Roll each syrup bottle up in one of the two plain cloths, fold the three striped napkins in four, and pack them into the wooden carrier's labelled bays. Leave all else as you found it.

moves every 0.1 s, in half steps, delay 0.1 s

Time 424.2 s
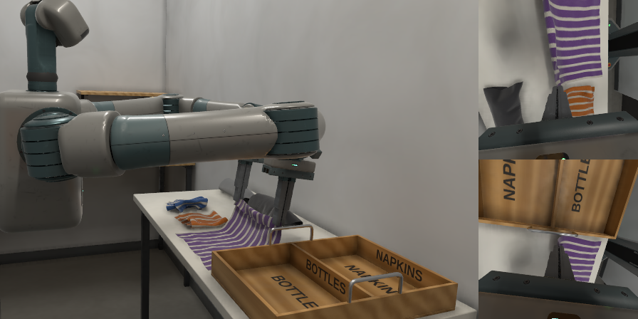C509 R534591540485599494409483462002e525522462 L509591601484599494409483462002e447524650

R563518527 L563518527499500504500
R558516524499498504500 L558516524499500504500
R551512520 L551512520499500504500
R540510515499500502500 L540510515
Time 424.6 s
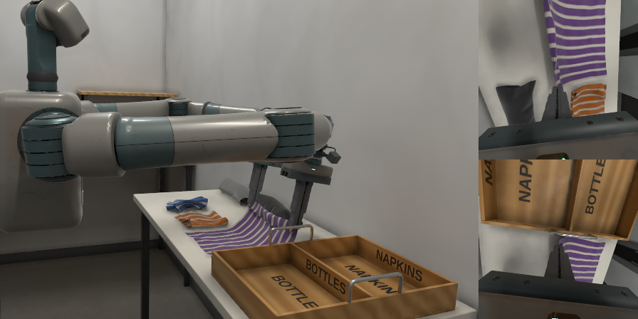C509 R543593544482598493410480462002e525524469 L518594605482598492409480463002e452526645

R528508510 L528508512499500502500
R515504506 L515504506
R506502502500500500500
R500500500
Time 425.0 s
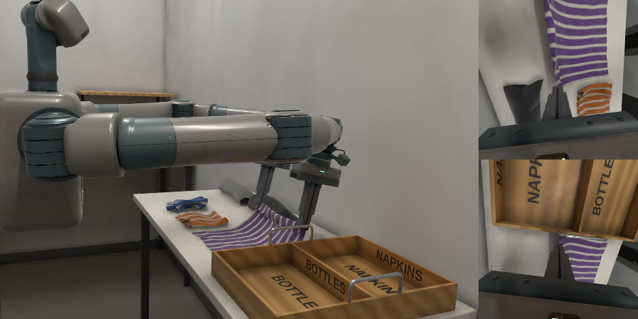C509 R548595546481598493410480462002e524526474 L523595607480598492410479463002e456528641

hold
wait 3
R489496495 L489496495
R479492492498500501500 L479492492
R468488487e501486488 L468488487499500502500
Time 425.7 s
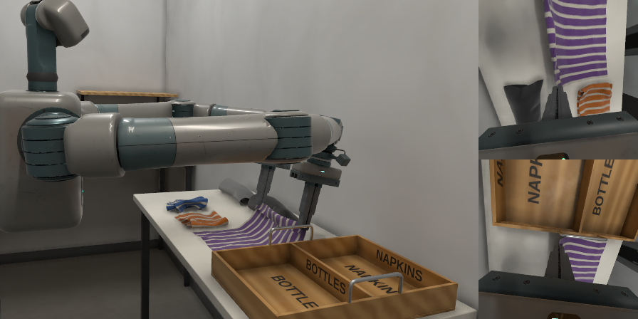C509 R548594546481598493410480462002e525525474 L522595606481598492410479463002e455528642

R458488485 L460488485
R453490483499500504500 L453490481e480488522
R449492482 L449490480
R449494480 L449494480499500502500
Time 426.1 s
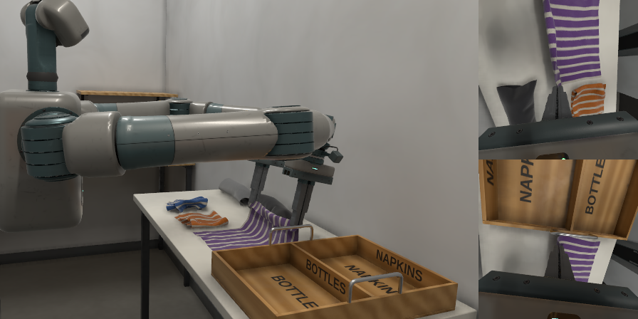C509 R542593544480598492410479463002e525523470 L517593604480598492410479463002e453527644

R451496481 L451498483
R451504481 L451504483
R451510481 L451512481
R449516480e501502473 L449516480
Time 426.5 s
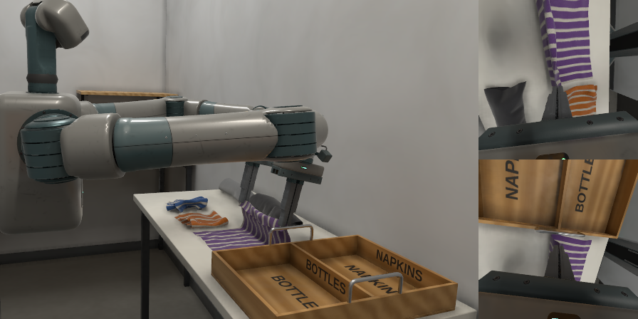C509 R533592540479597491410478463002e525523463 L508592601480598492410478463002e448526649

R451520481e500502475 L449520480
R451524481 L451522481
R453526483 L453526483
R455526484500500500500 L455528482500500500500
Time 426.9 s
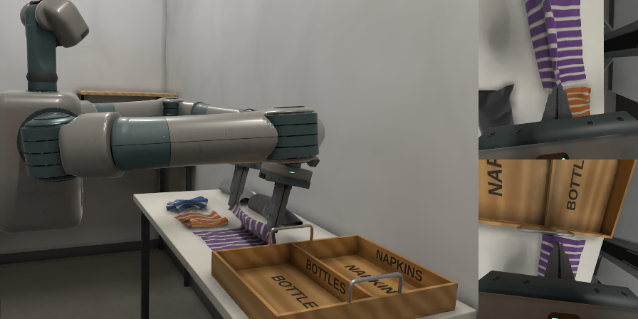C509 R525595537479597491410478463002e525524459 L500596597480598492410478463002e444528653

R457528484501500496500 L457530484501500498500
R457532484502500494500 L458532485502500494500
R458536485504500493500 L460534485502500492500
R462536486504500491500 L462534486503500490500
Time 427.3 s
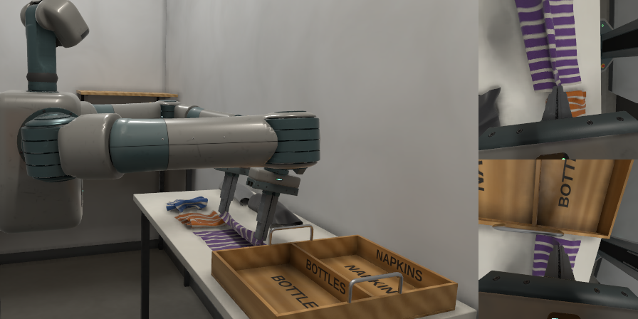C509 R519599535481598492410480463002e525525456 L494600595481598492410480462002e442530655

R464536486504500491500 L464536486503500490500
R466534487505500489500 L466534487505500489500
R468534487506500487500 L468534487506500487500
R468532487506500485500 L469534486506500485500e487506511
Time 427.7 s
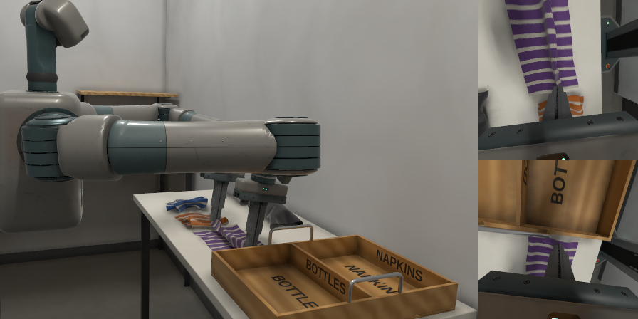C509 R513606532487599494409486462002e525528452 L488606593487599495409486462002e438532658

R470532488506498485500 L471532486506500485500
R476528489506500487500 L476528489506500487500
R481522493505500489500 L481522493503500488500
L488514497502500492500
